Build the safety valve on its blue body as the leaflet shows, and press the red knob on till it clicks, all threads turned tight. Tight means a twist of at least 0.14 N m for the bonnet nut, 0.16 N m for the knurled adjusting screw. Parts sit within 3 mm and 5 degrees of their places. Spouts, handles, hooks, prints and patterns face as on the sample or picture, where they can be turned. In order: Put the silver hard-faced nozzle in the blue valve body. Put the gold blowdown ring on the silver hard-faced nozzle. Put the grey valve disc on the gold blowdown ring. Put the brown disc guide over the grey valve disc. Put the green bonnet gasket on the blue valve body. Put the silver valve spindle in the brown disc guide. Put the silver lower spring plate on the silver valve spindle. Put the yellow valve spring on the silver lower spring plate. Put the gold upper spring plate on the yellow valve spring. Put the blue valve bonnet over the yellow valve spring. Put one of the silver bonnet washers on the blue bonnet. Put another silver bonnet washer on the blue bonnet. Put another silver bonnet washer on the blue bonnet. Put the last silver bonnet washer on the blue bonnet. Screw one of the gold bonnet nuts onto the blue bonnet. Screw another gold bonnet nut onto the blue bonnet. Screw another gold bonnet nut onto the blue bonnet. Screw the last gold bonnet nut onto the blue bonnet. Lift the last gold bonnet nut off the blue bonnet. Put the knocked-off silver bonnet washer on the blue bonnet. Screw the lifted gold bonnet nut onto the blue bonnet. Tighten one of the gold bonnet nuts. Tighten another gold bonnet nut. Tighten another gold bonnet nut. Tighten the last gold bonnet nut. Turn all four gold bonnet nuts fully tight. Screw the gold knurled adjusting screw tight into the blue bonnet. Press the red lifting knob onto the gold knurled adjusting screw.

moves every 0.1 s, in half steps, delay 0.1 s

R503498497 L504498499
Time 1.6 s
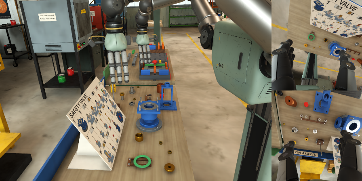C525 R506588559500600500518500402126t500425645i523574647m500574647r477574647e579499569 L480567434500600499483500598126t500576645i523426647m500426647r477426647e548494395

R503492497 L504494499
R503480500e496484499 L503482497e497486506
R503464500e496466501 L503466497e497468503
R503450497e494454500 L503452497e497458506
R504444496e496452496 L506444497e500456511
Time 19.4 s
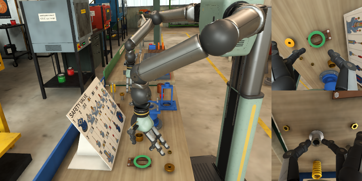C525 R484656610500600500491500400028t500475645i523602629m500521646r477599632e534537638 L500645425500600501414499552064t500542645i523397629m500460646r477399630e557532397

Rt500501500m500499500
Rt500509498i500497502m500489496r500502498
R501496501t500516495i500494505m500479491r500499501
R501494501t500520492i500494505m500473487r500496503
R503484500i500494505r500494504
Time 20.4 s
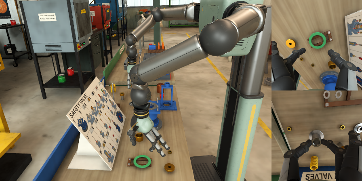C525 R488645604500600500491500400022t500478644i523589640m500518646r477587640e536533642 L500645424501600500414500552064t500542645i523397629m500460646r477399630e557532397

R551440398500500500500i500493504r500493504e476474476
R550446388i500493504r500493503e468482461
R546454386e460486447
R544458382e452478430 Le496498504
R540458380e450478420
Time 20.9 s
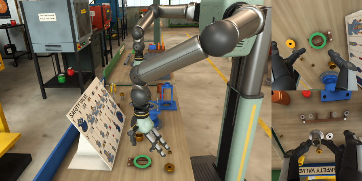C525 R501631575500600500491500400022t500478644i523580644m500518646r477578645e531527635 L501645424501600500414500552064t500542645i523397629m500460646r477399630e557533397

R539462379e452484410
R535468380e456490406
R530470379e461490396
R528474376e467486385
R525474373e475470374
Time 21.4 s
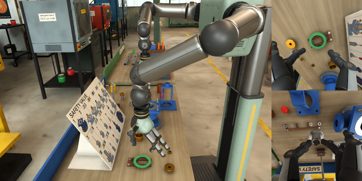C525 R509622542500600501491501400022t500478644i523579645m500518646r477577645e518522610 L500645424501600500414500552064t500542645i523397629m500460646r477399630e557532397

R521480374e487464368
R516486376e495480377
R510494381e502502384 L503498503
R505504393e507518395
R500512417e510518418
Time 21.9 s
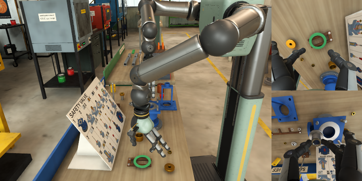C525 R512619508501600501491501400022t500478644i523579645m500518646r477577645e514517576 L501645424501600500414500552064t500542645i523397629m500460646r477399630e557532397

R498518452
R499516479
hold
R500498503
hold
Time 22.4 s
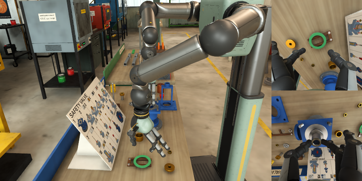C525 R511623498501600501491501400022t500478644i523579645m500518646r477577645e516521563 L501645424501600500414500552064t500542645i523397629m500460646r477399630e557532397

R501496501499500501500
hold
hold
hold
hold
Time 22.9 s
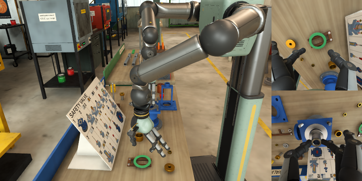C525 R511623497500600500491500400022t500478644i523579645m500518646r477577645e516520564 L501645424501600500414500552064t500542645i523397629m500460646r477399630e557532397

R503498506 L501496504
hold
R501498504 L501498504
hold
L503498503
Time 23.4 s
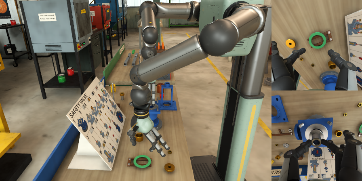C525 R511623498500600500491500400022t500478644i523579645m500518646r477577645e516521564 L501645424501600500414500552064t500542645i523397629m500460646r477399630e557532397

hold
R503502503499500501500
R500506503
R500508503499500501500
R501506501497500503500
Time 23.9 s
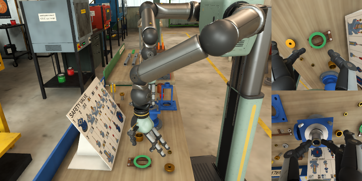C525 R511624498499600500491499400022t500478644i523579645m500518646r477577645e516521564 L501645424501600500414500552064t500542645i523397629m500460646r477399630e557532397

R503506503
R501508504
R503508503
R503508503
R503508503
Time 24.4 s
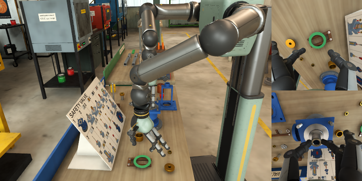C525 R511627498498600499491498400022t500478644i523579645m500518646r477577645e515523565 L501645424501600500414500552064t500542645i523397629m500460646r477399630e557532397

R501508501
R501506501
R501506501
R503508503
R503508503
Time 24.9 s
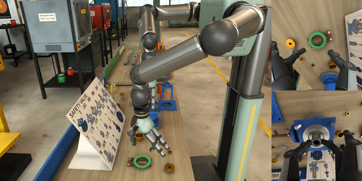C525 R510630498498600499491498400022t500478644i523579645m500518646r477577645e515525564 L501645424501600500414500552064t500542645i523397629m500460646r477399630e557532397

R503508503
R503506503
R503506503
R501506501
R501508501
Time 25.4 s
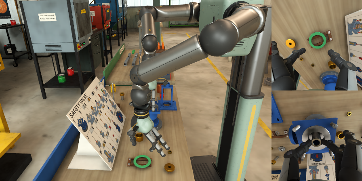C525 R511633498498600499491498400022t500478644i523579645m500518646r477577645e515527564 L501645424501600500414500552064t500542645i523397629m500460646r477399630e557532397

R503508503
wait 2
R501500501t500514495i500499500m500478491
Rt500505499i500499500m500492498
Rt500499500i500501500m500500501
Ri500501500m500501500
Rt500499500
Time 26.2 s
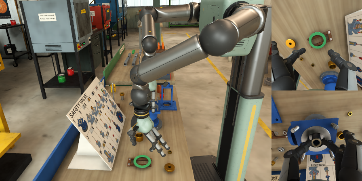C525 R511634498498600499491498400025t500476645i523580645m500519647r477577645e516528564 L501645424501600500414500552064t500542645i523397629m500460646r477399630e557532397

R503500503m500500499
Rt500497500i500501499m500503500r500502499
Rt500492500i500508495m500509500r500509495
Rt500486500i500513492m500512500r500514493
Rt500481500i500515491m500513500r500518490
Rt500479500i500515490m500514500
Rt500479500i500511492m500511500r500510492
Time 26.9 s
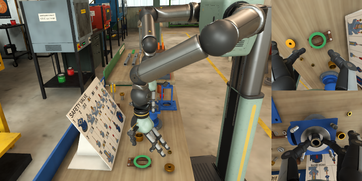C525 R511634497498600498491498400039t500472643i523591638m500529646r477591638e516528564 L501645424501600500414500552064t500542645i523397629m500460646r477399630e557532397

Rt500485500m500507500r500506495
Rt500495501i500503497m500501501
Rt500505501i500502498m500499501r500504496
Rt500506501m500498501
Rt500506500
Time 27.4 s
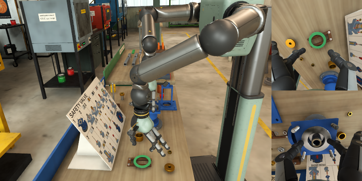C525 R511634498498600498491498400065t500454644i523600631m500537646r477601631e516528564 L501645424501600500414500552064t500542645i523397629m500460646r477399630e557532397

Rt500505500
Rt500505500i500502498m500492499r500503497
Rt500506500i500500499m500491499r500502498
Ri500499501r500501499
Rr500501499
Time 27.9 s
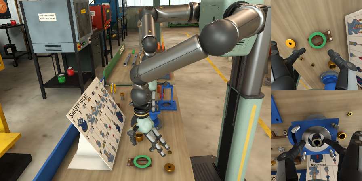C525 R511634498498600499491499400054t500459645i523598633m500530646r477597634e516528564 L501645424501600500414500552064t500542645i523397629m500460646r477399630e557532397

Rr500501499 L501496504
Ri500499500r500501499 L500492520
R501496501i500498501r500501499 L497486540499498501500
R501478504i500497502r500500499 L495488569499496501500
R504456513499502501500i500506495m500507501r500507494e498466513 L494494597500494500500
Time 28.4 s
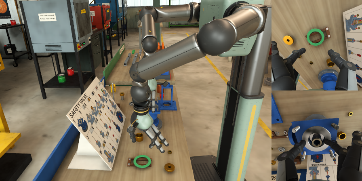C525 R511633498498600499491499400050t500460645i523596634m500528645r477594636e516528564 L500643430500600500414500551064t500542645i523397629m500460646r477399630e556532398

R511432540500510500500e494454542 L492502616500490500500
R520420570500518500500r500509492e492454572 L491512620500490500500
R529434600500524500500r500506495e493460599 L494524612500492500500
R535456619500530500500r500505495e503448603 L494532592500494500500
R537478631501536499500r500504496e510460608 L496538557500496500500
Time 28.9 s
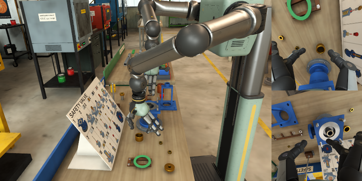C525 R516617515498600499477498403054t500463645i523602629m500534646r477599632e514517579 L498647459500600500410500544064t500542645i523397629m500460646r477399630e543536412

R539492632501540499500r500504497e514488620 L500532525
R539504632500542497500r500502498e522508626 L501518507501498501500
R539512632500544497500r500504496e532512628
R537520631501546499500r500502498e540518619
R537524631501546499500e554524625
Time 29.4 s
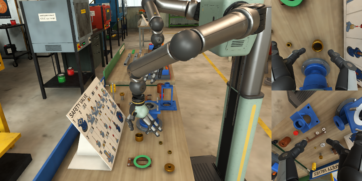C525 R526617551498600499441498419054t500463645i523602629m500535646r477602630e520513613 L497653465500600500409500542064t500542645i523397629m500460646r477399630e539541418

R536528629501546499500e569536626
R536532626501546499500e587544630
R537538628501546499500e605542626
R537542628501544499500
R536544626500542500500
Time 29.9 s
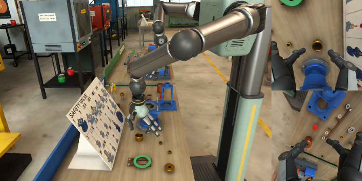C525 R537626585500600500412500452054t500463645i523602629m500535646r477603629e542522648 L497653465500600500409500542064t500542645i523397629m500460646r477399630e539541418

R536548624500540500500e656546586
R538552622503536500500e653542566
R535558617503532500500
R532566605501526499500
R525566584500520500500
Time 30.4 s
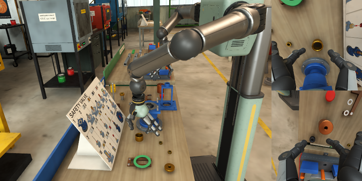C525 R547641618500600500401500484054t500463645i523602629m500535646r477603629e582532668 L497653465500600500409500542064t500542645i523397629m500460646r477399630e539541418

R516556551501512501500
R507542521
R503522506
hold
R503498497
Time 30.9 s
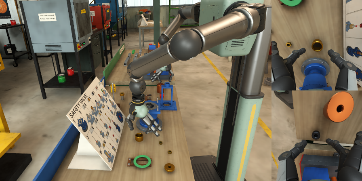C525 R549653628500600500400500491054t500463645i523602629m500535646r477603629e589533669 L497653465500600500409500542064t500542645i523397629m500460646r477399630e539541418

hold
hold
hold
R501498496 L501500496
R502498493 L503500494
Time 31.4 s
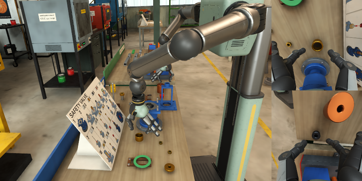C525 R549653628500600500400500491054t500463645i523602629m500535646r477603629e589533669 L497653465500600500409500542064t500542645i523397629m500460646r477399630e539541418

hold
hold
hold
L500516500t500498500m500502500
L497532500t500495500m500505500
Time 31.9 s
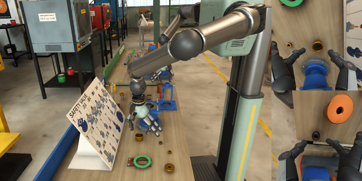C525 R549653627500600500400500491054t500463645i523602629m500535646r477603629e589533669 L497653465500600500409500542064t500542645i523397629m500460646r477399630e539541418

L499536501
L500530500t500495500m500505500
L501518499t500495500m500505500
Lt500495500m500505500
Lt500495500m500505500
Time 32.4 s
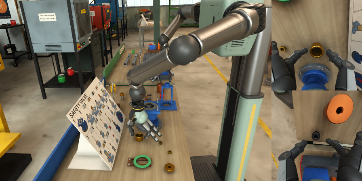C525 R549653628500600500400500491054t500463645i523602629m500535646r477603629e589533669 L497661465500600500409500542051t500536645i523397629m500467646r477399630e539546420

Lt500495500m500505500
Lt500495500m500505500
Lt500495500m500505500
Lt500495500m500505500
Lt500495500m500505500
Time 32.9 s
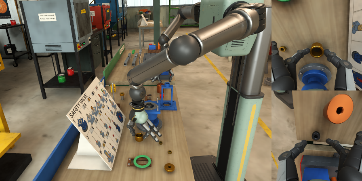C525 R549653628500600500400500491054t500463645i523602629m500535646r477603629e589533669 L497661465500600500409500542038t500529645i523397629m500474647r477399630e539546420

Lt500498499m500503499
Lt500495499i500503503m500508498r500501500
L501496499t500492498i500506505m500513496r500504503
L501492499t500491498i500506505m500513496r500507505
L501480499t500490497i500506505m500514496r500506505
L504464499i500506505r500504503
L511438500500496500500i500507505
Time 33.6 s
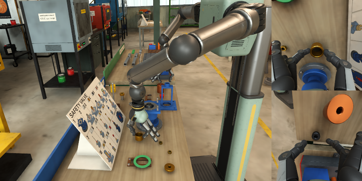C525 R549653627500600500400500491054t500463645i523602629m500535646r477603629e589533669 L497659465500600500409500542035t500528645i523403634m500475646r477409638e539545420

L520412503500490500500t500491498i500507505r500501501e507448476
L532398513500484500500i500506504r500501501
L545394523500480500500i500506504
L553396540500478500500
Re496500499 L554406559501476499500e490440513
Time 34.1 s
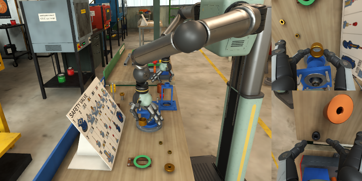C525 R549653627500600500400500491054t500463645i523602629m500535646r477603629e589533669 L503636468499600500405499532035t500528645i523412641m500475646r477411640e542533413

L547428580500476497500e468426548
L535448597500478497500e456444570
L514480598499484499500e453484578
L494508583500488500500e459510573
L489524555501492499500e472520552
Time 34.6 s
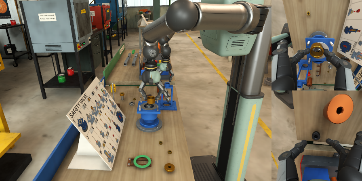C525 R549653628500600500400500491054t500463645i523602629m500535646r477603629e589533669 L513620489500600500401500512035t500527645i523415642m500475646r477411640e534520425

L493524524
L499514504
hold
hold
L503498500
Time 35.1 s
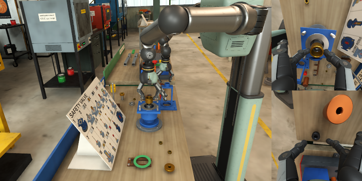C525 R549653627500600500400500491054t500463645i523602629m500535646r477603629e589534669 L512625497500600500400500509035t500528645i523415643m500475646r477411640e531523432

hold
hold
L501500499
L501504501
L500508503
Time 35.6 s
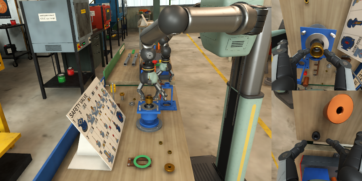C525 R549653627500600500400500491054t500463645i523602629m500535646r477603629e589534669 L511625497500600500400500509035t500528645i523415643m500475646r477411640e531523433

L500510503
L501510501
L501508499
L503508497
L503510497
